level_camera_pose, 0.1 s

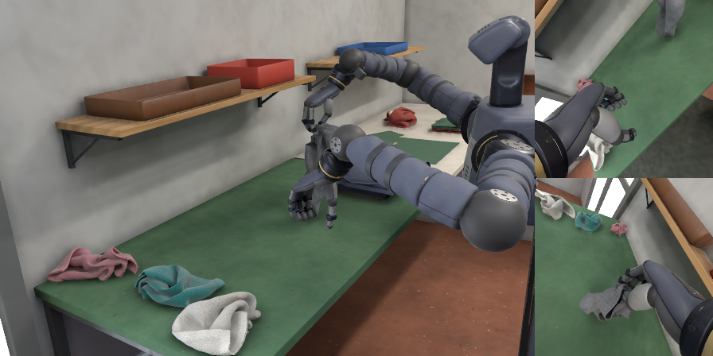R 133 355 1464, -3 100 -1, -97 -3 -26, 0, tips 17 51 119, 26 60 125, 4 57 124, -12 54 122, -27 56 109. L 89 454 1046, 0 100 0, 64 0 -77, 52, tips 15 -13 124, 21 -80 125, 4 -80 125, -13 -81 122, -27 -83 109. Base. Camera 647, -2 32 95, 100 5 0
R533589616497600499403497474000t500500500i500500500m500500500r500500500l500500500 L522614511500600500564500423052t500500500i500500500m500500500r500500500l500500500 B500500500

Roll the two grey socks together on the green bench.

R537580614495600499401495485000t504527482i493477490m501490495l500501500 L522614512500600500564500423052m500501500
